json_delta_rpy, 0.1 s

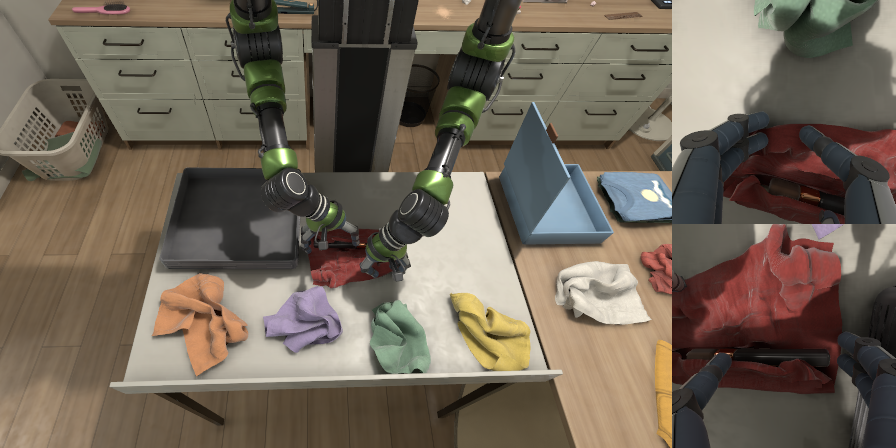R 288 -80 39, 0 14 -99, 0 -99 -14, 104, tips 0 -61 146, 12 60 147, -12 60 146. L 362 49 28, 0 11 -99, 14 -98 -11, 30, tips 0 24 146, 12 -23 147, -12 -23 147. Base. Camera 780 -111 868, -55 4 -83, 3 100 3

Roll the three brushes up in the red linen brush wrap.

{"right": {"position": {"x": 0.1, "y": 0.1, "z": -2.0}}, "left": {"position": {"x": 0.2, "y": 0.0, "z": -1.1}, "rotation": {"roll": 0.3, "pitch": -0.1, "yaw": 0.0}}}
